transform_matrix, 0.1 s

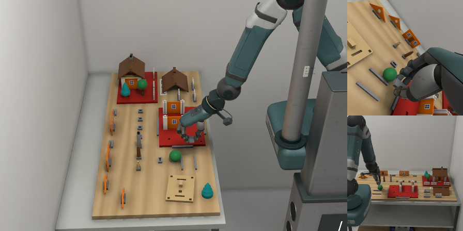R 137 444 120, 15 0 -99, 0 100 0, 12, tips 15 33 125, 24 59 126, 7 61 125. Base. Camera -1090 542 1118, 81 -2 -59, -3 -100 -1
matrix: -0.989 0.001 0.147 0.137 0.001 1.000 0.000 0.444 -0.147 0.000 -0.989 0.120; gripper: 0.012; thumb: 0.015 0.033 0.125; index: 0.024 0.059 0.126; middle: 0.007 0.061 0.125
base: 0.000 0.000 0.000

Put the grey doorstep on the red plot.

matrix: -0.990 0.001 0.144 0.139 0.001 1.000 0.000 0.444 -0.144 0.000 -0.990 0.119; gripper: 0.000; thumb: 0.015 0.039 0.123; index: 0.023 0.055 0.125; middle: 0.006 0.059 0.125
base: 0.039 0.000 0.001
